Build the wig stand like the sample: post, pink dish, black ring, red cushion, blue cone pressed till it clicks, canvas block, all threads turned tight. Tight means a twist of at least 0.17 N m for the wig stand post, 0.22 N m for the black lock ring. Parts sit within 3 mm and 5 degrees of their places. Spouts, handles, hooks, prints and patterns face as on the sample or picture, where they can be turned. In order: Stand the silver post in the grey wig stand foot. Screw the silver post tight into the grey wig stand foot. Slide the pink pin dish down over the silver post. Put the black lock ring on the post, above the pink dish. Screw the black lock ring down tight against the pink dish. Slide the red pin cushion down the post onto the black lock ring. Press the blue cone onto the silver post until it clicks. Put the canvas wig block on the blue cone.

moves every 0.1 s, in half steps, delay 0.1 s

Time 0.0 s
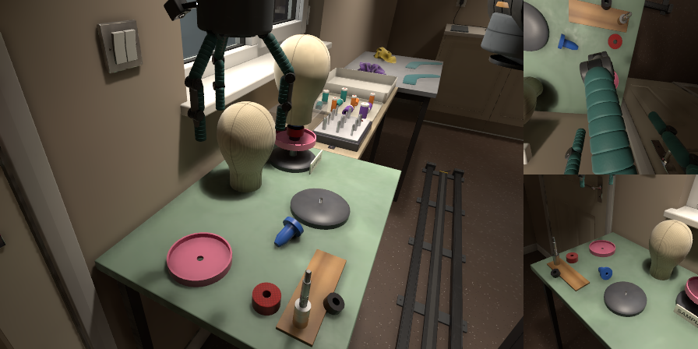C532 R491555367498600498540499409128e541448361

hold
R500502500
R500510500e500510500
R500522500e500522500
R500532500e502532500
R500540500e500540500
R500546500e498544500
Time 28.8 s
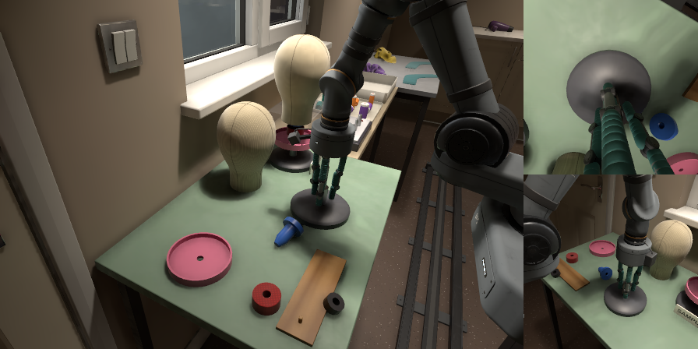C532 R545627421500600501575501433039e565500403

R500500500500396500500
R500500500500396500500
R500500500500396500500
R500500500500396500500
R500500500500396498500
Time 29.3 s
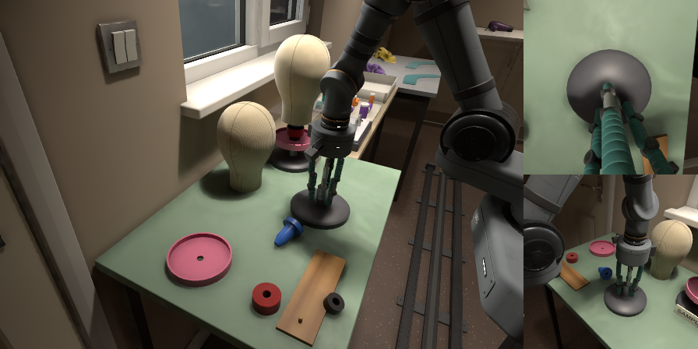C532 R544627421500600501597500525039e566500404

R500500500500396498500
R500500500500398500500
R500500500500398500500
R500500500500396500500
R500500500500396498500
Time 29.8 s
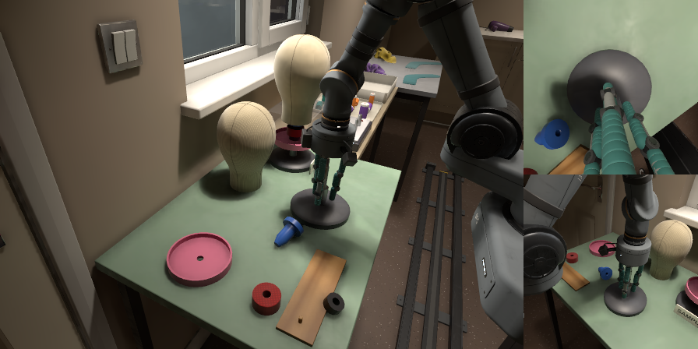C532 R545626421500600501534499594039e568501405

R500500500500394498500
R500500500500396500500
R500500500500398500500
R500500500500396500500
R500500500500394500500
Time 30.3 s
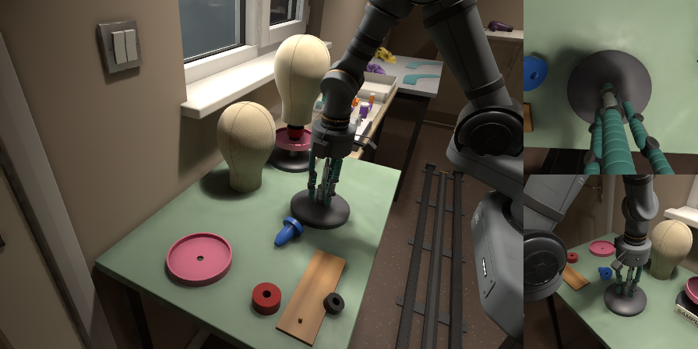C532 R545627421500600501441499581039e570501406

R500500500500396498500
R500500500500396498500
R500500500500396500500
R500500500500400500500
R500500500500418500500
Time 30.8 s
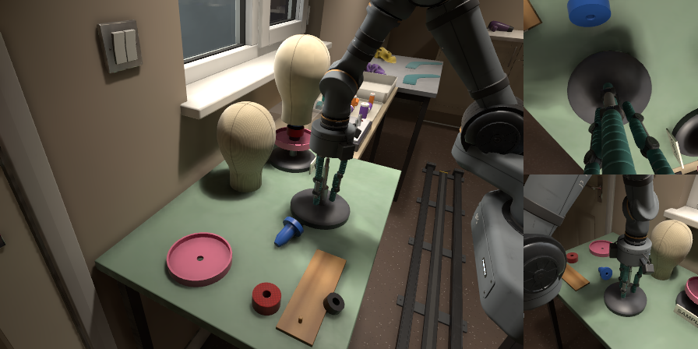C532 R545627421500600500400500505039e571502406

R500500500500440500479
R500500500500470500500
R500500500500494500500
R500500500500522500500
R500500500500548500500
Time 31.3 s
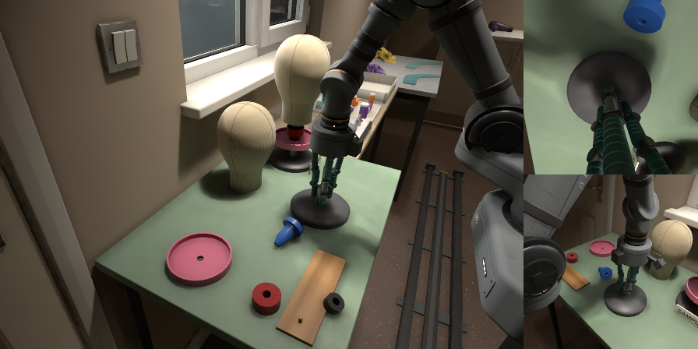C532 R545627422500600500407500463028e572503406

R500500498500578500500
R500500498500600500500
R500500498500610500500
R500500498500612502500
R500500498498612502500
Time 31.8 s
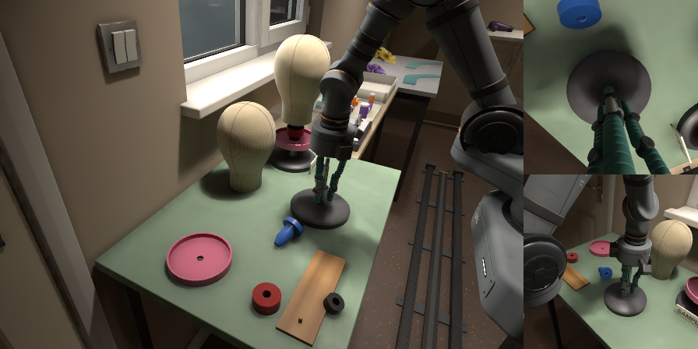C532 R545627422500600501406500534027e571502406

R500500498498612502500
R500500498498612500500
R500500498498610500500
R500500498498612500500
R500500498500612502500
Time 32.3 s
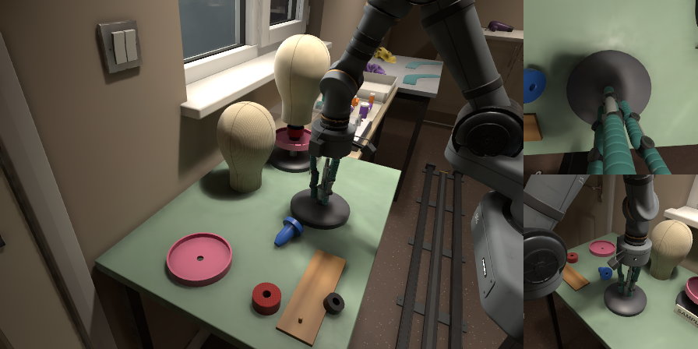C532 R545627422500600501492499600027e568501405

R500500498500610502500
R500500498498612502500
R500500498498612502500
R500500498498612500500e500500500
R500500498498612500500
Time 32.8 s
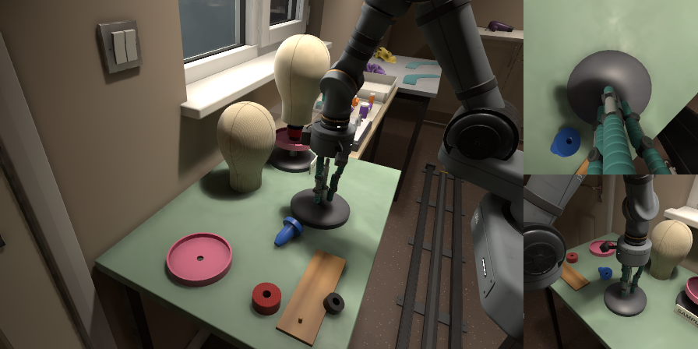C532 R545627422500600501576500565027e567500404

R500500498498612502500
R500500498500612502500
R500500498500612500500
R500500498498610500500
R500500498498612502500
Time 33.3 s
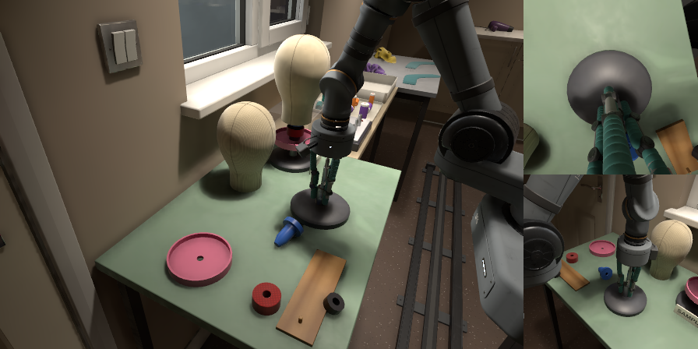C532 R545627422500600501594500467027e565500403

R500500498500614502500
R500500498500612500500
R500500498498610500500
R500500498498612502500
R500500498498612502500
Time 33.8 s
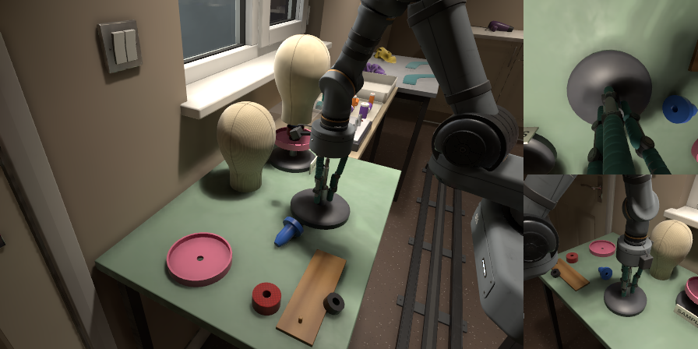C532 R545627422500600501518501402027e563500401

R500500498498608502500
R500500498500588502500
R500500498500564502500
R500500498498534502500
hold
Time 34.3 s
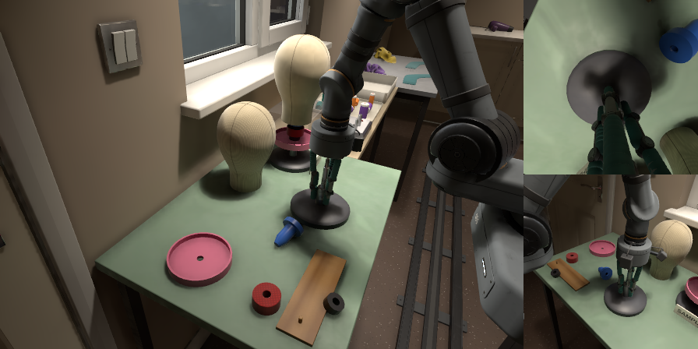C532 R545627422500600501437501423027e562501399

hold
R500500498500498500512
R500500498500494500500
R500500498500476500500
R500500502500454500500
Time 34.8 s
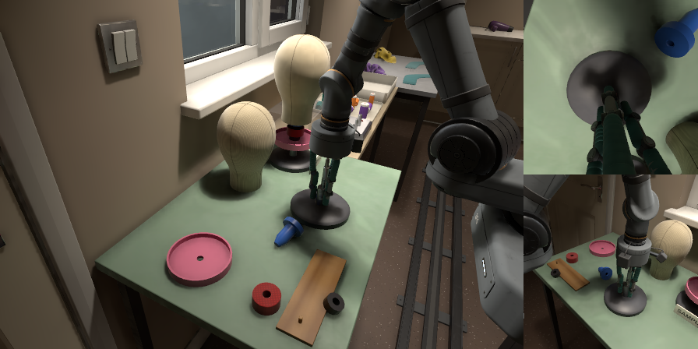C532 R545627421500600501435501424036e562501399

R500500502500426500500
R500500502500404500500
R500500500500394500500
R500500500500394500500
R500500500500394500500
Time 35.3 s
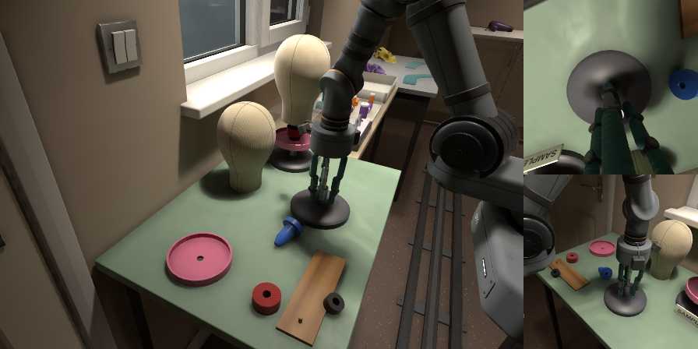C532 R545627421500600501509501400039e563500401

R500500500500392500500
R500500500500394500500
R500500500500394500500
R500500500500392498500
R500500500500394498500
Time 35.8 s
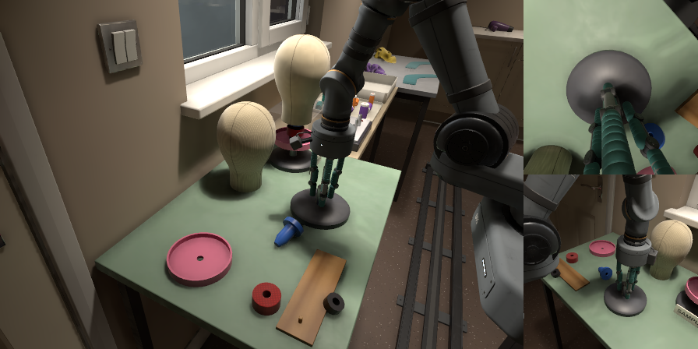C532 R545627421500600501589501454039e564500403

R500500500500394500500e513502511
R500500500500392500500
R502500500500392500500
R500500498500392500500
R500500500500394498500
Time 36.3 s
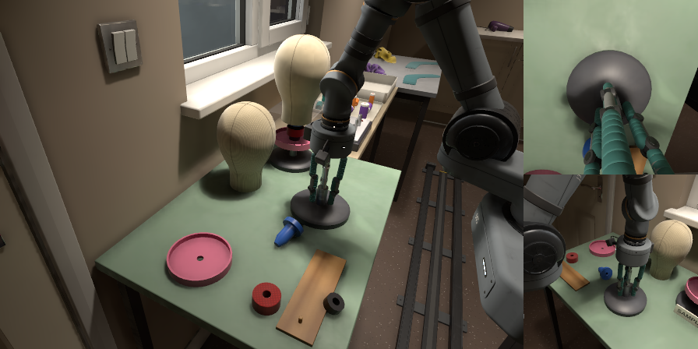C532 R545627421500600501586500551039e567501404

R500500500500398498500
R500500500498416500500
R500500500498440500479
R500500500500468500500
R498500500500494500500
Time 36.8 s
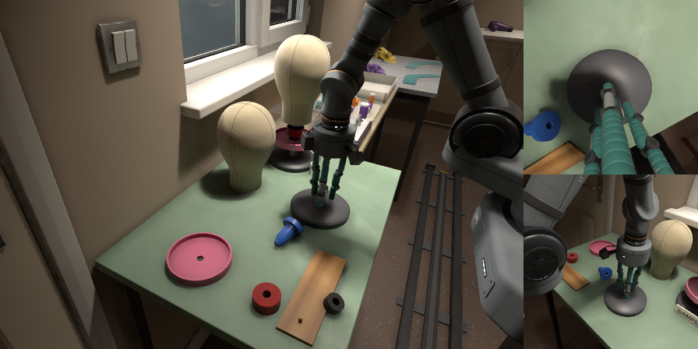C532 R545627421500600500527500596039e568501405

R500500500500522500500
R500500500500546500500
R500502500500576500500
R500502500500598500500
R500502500500608500500
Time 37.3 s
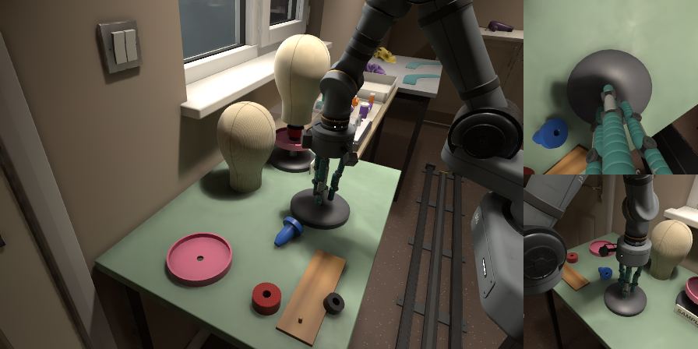C532 R544627422500600501557500582029e567501405

R500502498500612500500
R500502498500612502500
R500502498500610502500
R500504498498610502500
R500504498498610502500
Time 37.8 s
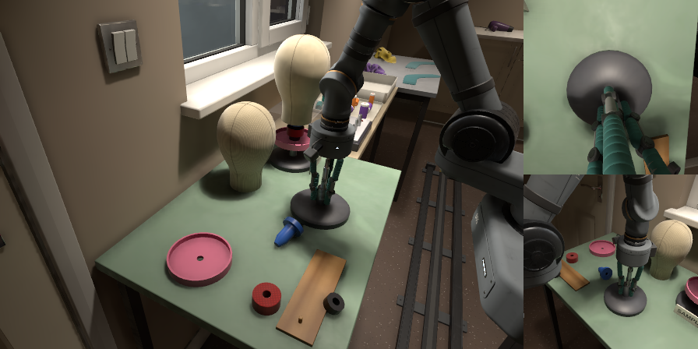C532 R545627422500600501599500484027e565501403

R500504498500610502500
R500504498500612500500
R500506498498612502500
R500506498500606502500
R500506498500580500500
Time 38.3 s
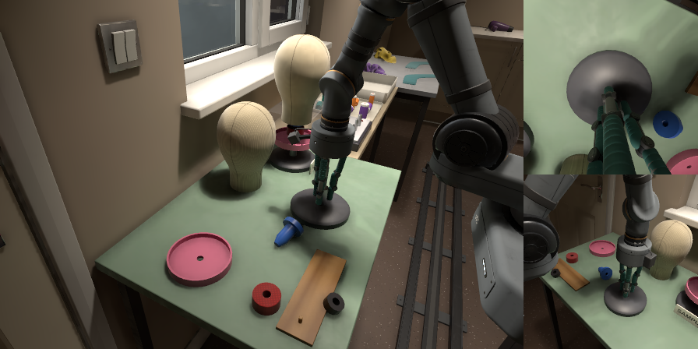C532 R545627422500600501546501411027e563501402

R500506498498552500500
R500506498498530500500
R500506498500516500500
R500506498500508500500
hold
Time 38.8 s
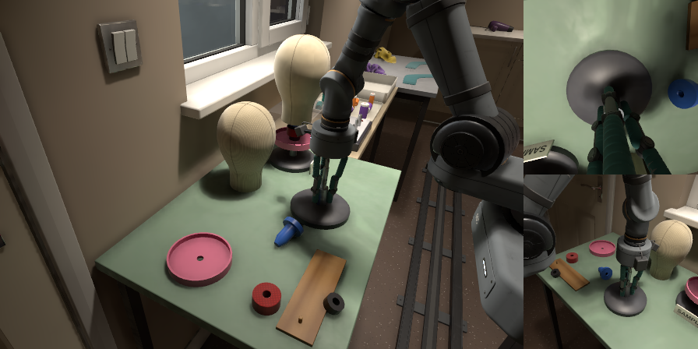C532 R545627422500600501502501400027e563501401

hold
R500502498498500500523
R500500498
hold
hold
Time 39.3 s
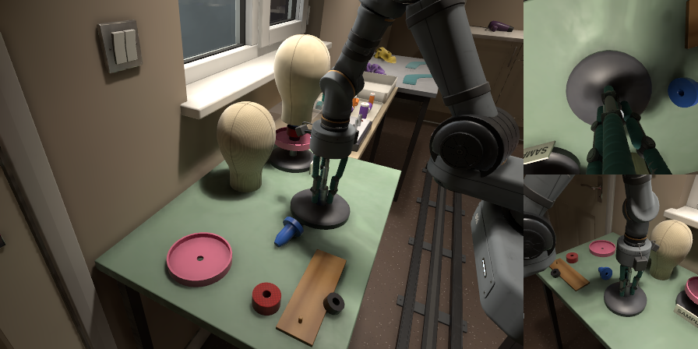C532 R545627421500600501501501400032e563501401

hold
hold
hold
hold
R500476500
R500454500e531474478
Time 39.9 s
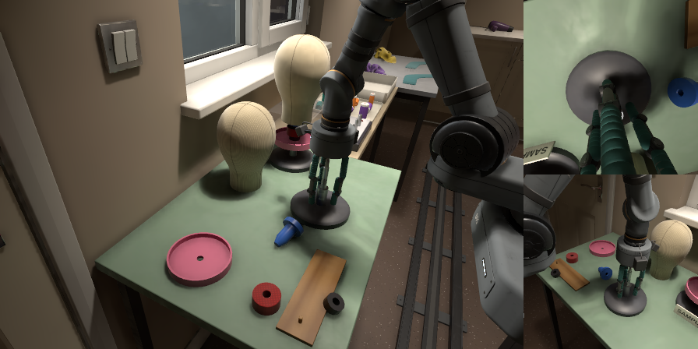C532 R545627421500600500501500400050e564500400

R500446500
R498454498
R479468489500498500500
R458482477502494504494
R435484462507482510500
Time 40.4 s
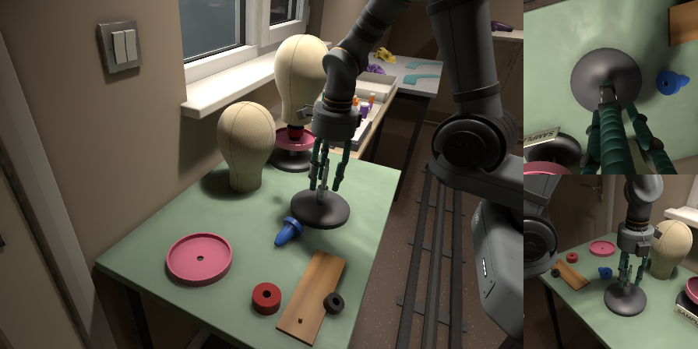C532 R543615420499600501501501400050e569495394

R416482452511470517500
R408480444515456521500
R410480444517448519494
R406482444517444515500
R408486444515444507490
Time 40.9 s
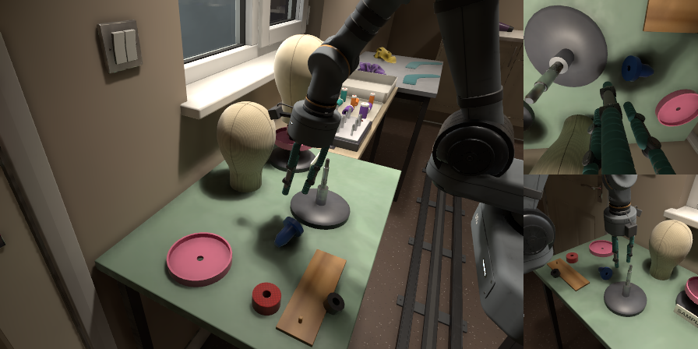C532 R521610408483598509532514406041e566493381

R408492440510444495500
R412500440505444486500
R416512442500444478500
R422524443494446472500
R430538449492456474500
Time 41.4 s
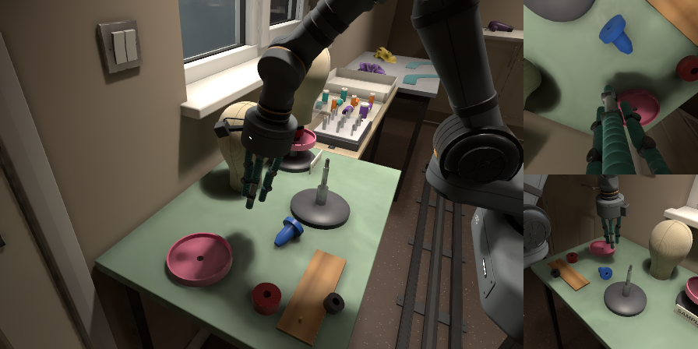C532 R495610390489599506579513441031e545502373

R441546456493468482500
R462542471493482492500
R481534487
R492518499500500502500
hold
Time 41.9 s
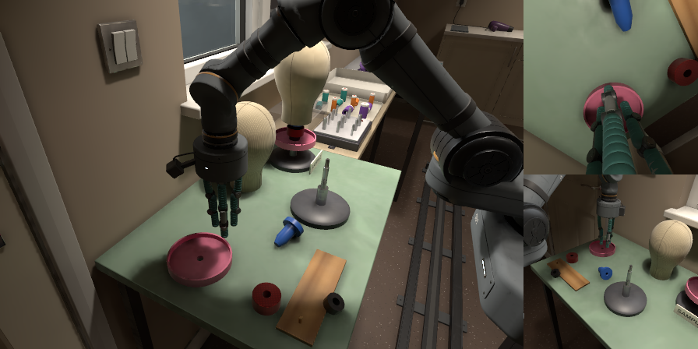C532 R484621382501600500591499458031e531514372

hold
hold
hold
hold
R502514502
